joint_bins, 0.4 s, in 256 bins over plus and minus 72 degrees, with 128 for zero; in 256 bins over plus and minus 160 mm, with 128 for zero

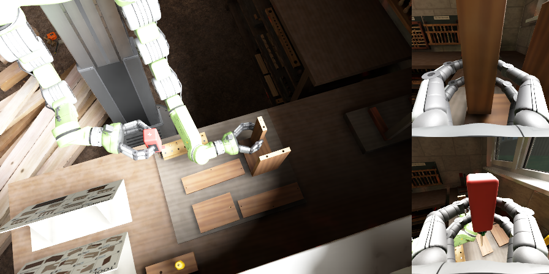R joints -14 -24 63 88 85 -85 70, 485 117 1268, 33 93 -17, 94 -33 0, 35, tips 18 -23 145, 18 28 146, -18 28 146, -18 -23 145. L joints 10 10 6 57 -65 -97 -135, 464 519 974, -1 100 2, 100 1 -4, 53, tips 19 34 146, 18 -35 146, -18 -35 146, -18 34 146. Torso joints 826. Base. Camera 901 188 2208, -37 10 -92, 30 95 -2

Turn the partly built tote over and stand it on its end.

128 128 128 128 128 128 128 41 128 128 128 128 128 128 128 128 128 128 128 128 128 132 125 122 127 128 133 77 128 128 128 128 128 128 128 128 129 128 128 128 128 128 128 128
